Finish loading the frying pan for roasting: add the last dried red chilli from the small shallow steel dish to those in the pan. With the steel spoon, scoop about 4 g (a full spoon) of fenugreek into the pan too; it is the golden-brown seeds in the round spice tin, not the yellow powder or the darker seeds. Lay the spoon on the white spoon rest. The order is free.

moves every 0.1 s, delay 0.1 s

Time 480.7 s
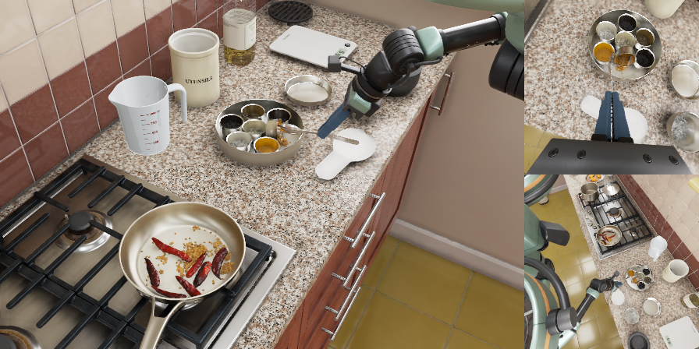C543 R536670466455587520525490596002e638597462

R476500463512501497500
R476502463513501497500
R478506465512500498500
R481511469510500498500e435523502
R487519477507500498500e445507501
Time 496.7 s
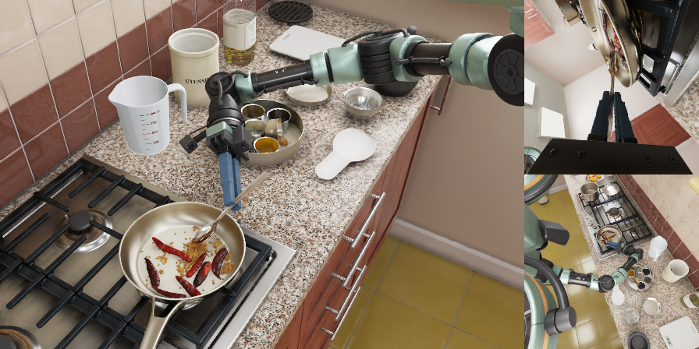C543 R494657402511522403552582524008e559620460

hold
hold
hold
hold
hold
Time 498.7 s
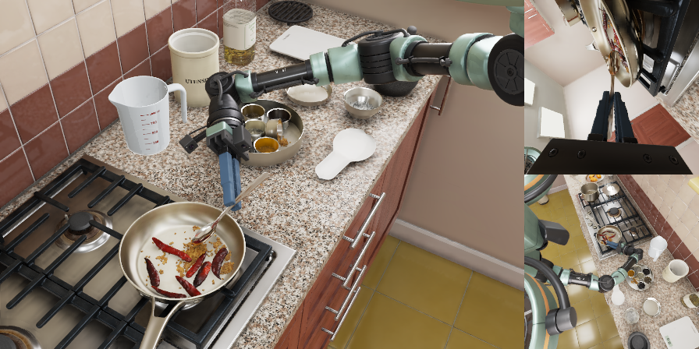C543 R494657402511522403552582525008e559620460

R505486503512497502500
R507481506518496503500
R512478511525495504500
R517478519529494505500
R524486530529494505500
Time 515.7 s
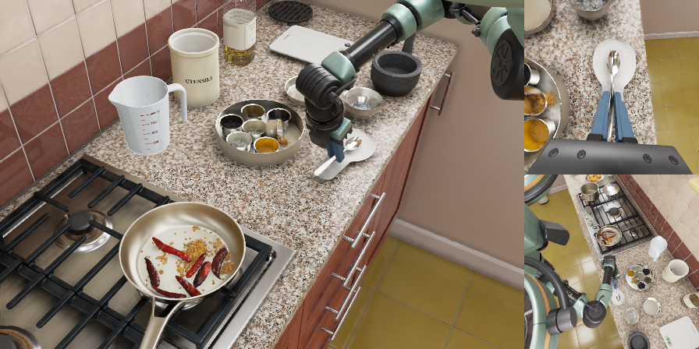C543 R546682463527591532577500436008e589595477

R500503499
hold
hold
hold
R500500501500500500510
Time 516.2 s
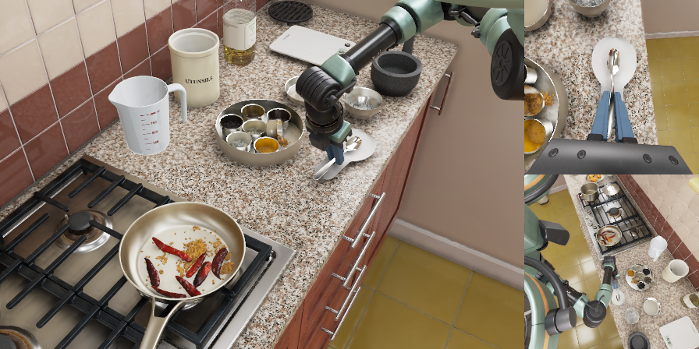C543 R546683463526591532577500436008e589596477

R500500501500500500505
hold
hold
hold
hold
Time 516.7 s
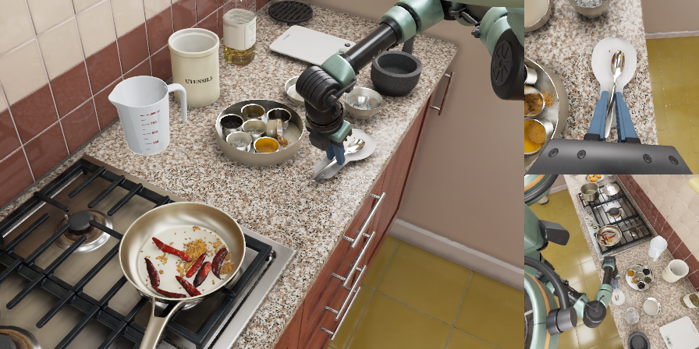C543 R546683463526591532577500436013e589595477

R500499500500500500503
R500498500
R500496500500500500509
R500493500
R500492499
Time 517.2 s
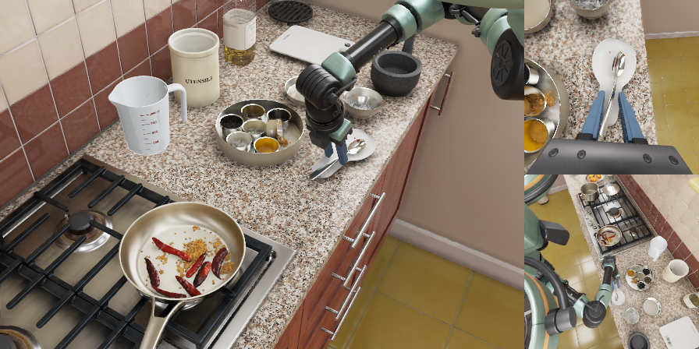C543 R546682463526591532577500436025e589595477

hold
hold
R500500501
hold
hold
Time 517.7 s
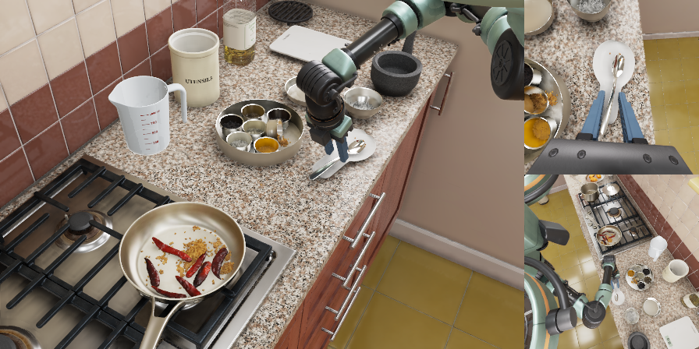C543 R546680463526591532577500436025e590594477

hold
R500495500
R500489500
R500481500
R499474500500500501495
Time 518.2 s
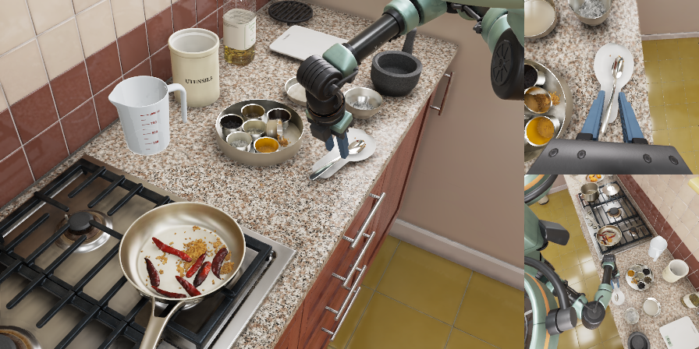C543 R546677463526591532577500436025e590592477

R497471501498498507500
R494474503496495515500
R491480505494492523500
R487486506493490529500
R485488508496488532500
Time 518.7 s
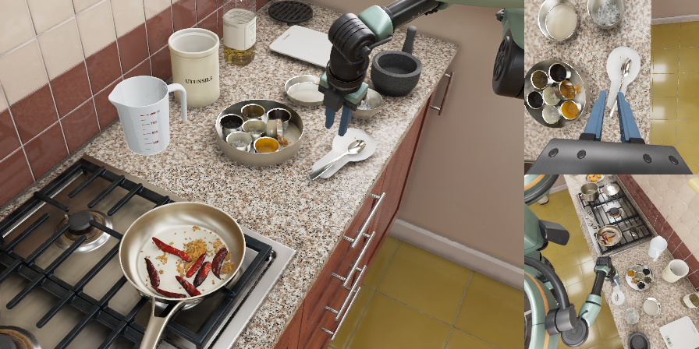C543 R543664465498596527580518443020e607585476

R484489511500487532500e575515466
R483492514504486532500e564521460
R482496516508486531500e552529458
R482501517511486531500e540535458
R482507517512487530500e528542460
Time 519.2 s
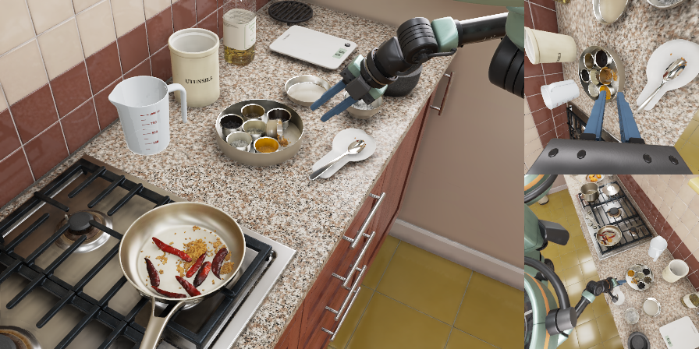C543 R533659472438575523567566466020e644594458

R482512516512489528500e513546468
R482516514511491525500e499539482
R483519510508494517500e490529496
R484520506504497509500e486523503
R487516503502498505500
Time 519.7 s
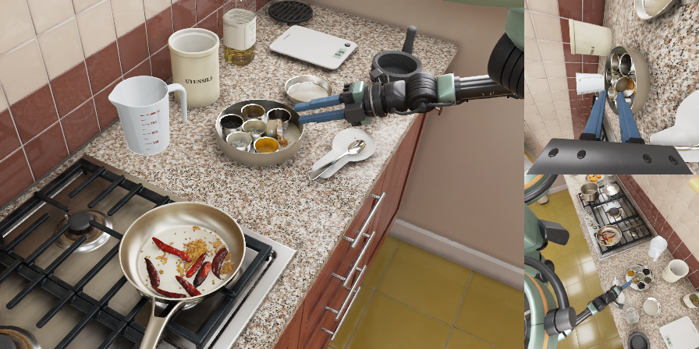C543 R524668479410537521536593491020e649615445

R492510501
R497505500
R499501500
hold
hold
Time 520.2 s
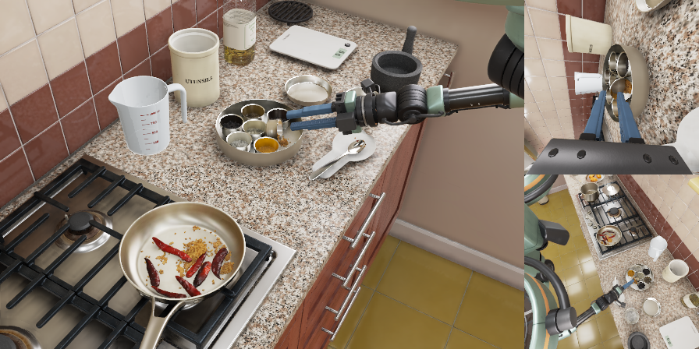C543 R521672480408534521533594492020e645620446

hold
hold
hold
hold
hold
